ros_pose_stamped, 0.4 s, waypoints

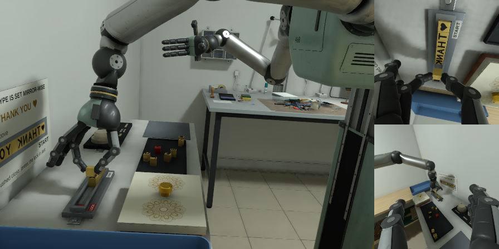R 454 -292 1124, 47 88 -7, 87 -47 -12, 126, tips 0 -75 145, 23 74 147, 0 74 147, -23 74 147. L 651 200 869, 10 35 -93, -99 0 -10, 13, tips 0 17 144, 23 -78 145, 0 -14 146, -23 -77 145. Base. Camera 474 819 1152, -5 -96 -27, -100 3 7
right_pose: {position: {x: 0.4542, y: -0.2924, z: 1.1240}, orientation: {x: -0.649, y: -0.337, z: -0.562, w: 0.386}}
right_gripper: {position: 0.1261}
right_thumb: {thumb_x: 0.0000, thumb_y: -0.0753, thumb_z: 0.1451}
right_index: {index_x: 0.0230, index_y: 0.0736, index_z: 0.1467}
right_middle: {middle_x: 0.0000, middle_y: 0.0736, middle_z: 0.1467}
right_ring: {ring_x: -0.0230, ring_y: 0.0736, ring_z: 0.1467}
left_pose: {position: {x: 0.6508, y: 0.2002, z: 0.8695}, orientation: {x: -0.700, y: 0.690, z: 0.089, w: 0.162}}
left_gripper: {position: 0.0131}
left_thumb: {thumb_x: 0.0000, thumb_y: 0.0167, thumb_z: 0.1444}
left_index: {index_x: 0.0230, index_y: -0.0783, index_z: 0.1450}
left_middle: {middle_x: 0.0000, middle_y: -0.0142, middle_z: 0.1460}
left_ring: {ring_x: -0.0230, ring_y: -0.0773, ring_z: 0.1447}
base: {forward: 0.0000, left: 0.0000, turn_left: 0.000}

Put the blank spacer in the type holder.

right_pose: {position: {x: 0.4544, y: -0.2926, z: 1.1238}, orientation: {x: -0.649, y: -0.337, z: -0.562, w: 0.386}}
left_pose: {position: {x: 0.6502, y: 0.2005, z: 0.8661}, orientation: {x: -0.699, y: 0.691, z: 0.089, w: 0.162}}
left_gripper: {position: 0.0000}
left_thumb: {thumb_x: 0.0000, thumb_y: 0.0098, thumb_z: 0.1418}
left_index: {index_x: 0.0230, index_y: -0.0785, index_z: 0.1447}
left_middle: {middle_x: 0.0000, middle_y: -0.0024, middle_z: 0.1411}
left_ring: {ring_x: -0.0230, ring_y: -0.0774, ring_z: 0.1447}
base: {forward: -0.0003, left: -0.0001, turn_left: 0.000}
